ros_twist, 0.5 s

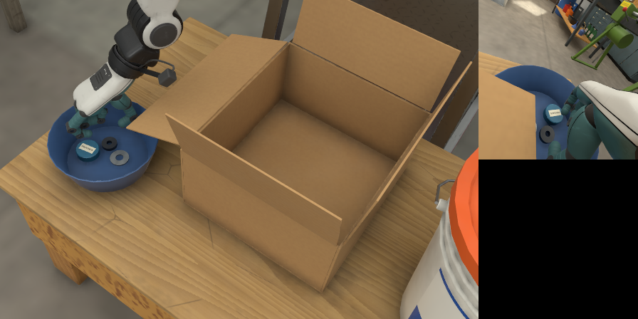R 850 -247 407, 0 0 -100, 87 -50 0, 30, tips 16 16 107, 16 78 108, 6 44 74, -10 40 66. Camera 1256 289 1197, -51 -32 -80, -58 81 5

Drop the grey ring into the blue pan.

twist: {linear: {x: 0.002, y: -0.031, z: 0.180}, angular: {x: 0.00, y: 0.00, z: 0.00}}
gripper: {position: 0.029}
thumb: {thumb_x: 0.001, thumb_y: 0.003, thumb_z: -0.001}
index: {index_x: 0.000, index_y: 0.000, index_z: 0.000}
middle: {middle_x: 0.000, middle_y: 0.000, middle_z: 0.000}
ring: {ring_x: 0.000, ring_y: 0.000, ring_z: 0.000}
